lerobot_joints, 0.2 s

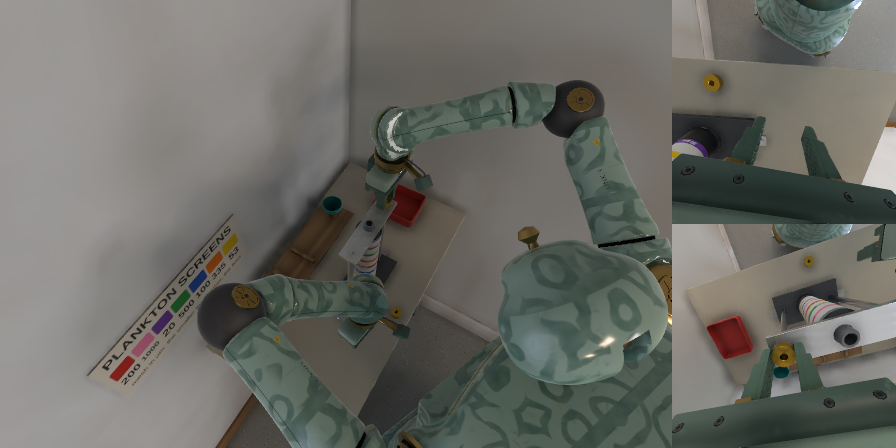R joints 127 22 -118 89 144 -90 63, 525 -112 294, 0 0 -100, -35 94 0, 27. L joints 113 13 -131 120 98 -58 134, 359 67 98, 1 -2 -100, -25 97 -2, 46. Torso joints 295. Base. Camera 116 291 1051, 46 -30 -83, -57 -82 -1
{"right_j1.pos": 127.0, "right_j2.pos": 21.9, "right_j3.pos": -118.1, "right_j4.pos": 88.6, "right_j5.pos": 143.5, "right_j6.pos": -89.8, "right_j7.pos": 62.8, "right_grip.pos": 24, "left_j1.pos": 113.4, "left_j2.pos": 13.2, "left_j3.pos": -130.9, "left_j4.pos": 119.7, "left_j5.pos": 98.4, "left_j6.pos": -58.4, "left_j7.pos": 134.1, "left_grip.pos": 42, "t1.pos": 294.5, "forward.pos": 0.0, "left.pos": 0.0, "turn_left.pos": 0.0}

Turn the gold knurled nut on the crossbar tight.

{"right_j1.pos": 128.6, "right_j2.pos": 21.2, "right_j3.pos": -120.4, "right_j4.pos": 88.7, "right_j5.pos": 144.6, "right_j6.pos": -87.9, "right_j7.pos": 87.8, "right_grip.pos": 20, "left_j1.pos": 113.5, "left_j2.pos": 13.2, "left_j3.pos": -130.9, "left_j4.pos": 119.8, "left_j5.pos": 98.5, "left_j6.pos": -58.5, "left_j7.pos": 134.1, "left_grip.pos": 42, "t1.pos": 293.7, "forward.pos": -0.1, "left.pos": 0.1, "turn_left.pos": 0.0}
